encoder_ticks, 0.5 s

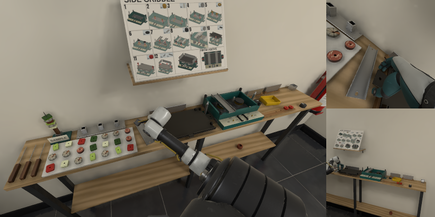R joints 4 32 101 11 -72 37, 460 -444 31, -1 0 -100, 87 -50 0, 62, tips 15 8 124, 23 85 126, 6 85 125, -10 40 65, -22 39 58. Torso joints 391. Base. Head -48 40. Camera 54 -68 663, 50 -57 -65, -75 -67 1
2096,2415,3194,2175,1223,2464,62,15,8,124,23,85,126,6,85,125,-10,40,65,-22,39,58,391,0,0,2048,1500,2502

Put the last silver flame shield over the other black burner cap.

2126,2393,3199,2131,1165,2507,63,15,8,124,23,85,126,6,86,125,-10,40,66,-21,39,59,391,0,0,2048,1500,2502
